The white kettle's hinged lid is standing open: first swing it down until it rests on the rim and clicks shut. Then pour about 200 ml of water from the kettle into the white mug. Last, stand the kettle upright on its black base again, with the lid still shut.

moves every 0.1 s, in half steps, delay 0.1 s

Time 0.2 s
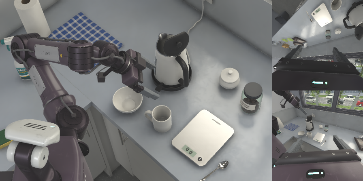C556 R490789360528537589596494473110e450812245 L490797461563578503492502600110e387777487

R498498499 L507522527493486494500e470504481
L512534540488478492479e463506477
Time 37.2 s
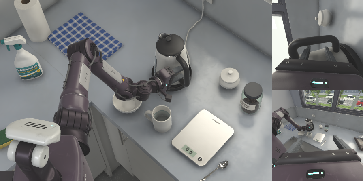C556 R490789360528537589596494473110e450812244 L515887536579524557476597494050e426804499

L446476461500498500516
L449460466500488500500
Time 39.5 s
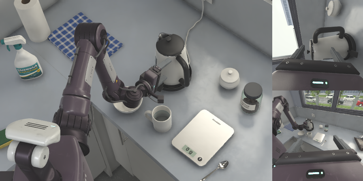C556 R490789360528537589596494473110e450812244 L499868526562523575478597488090e437778496

done
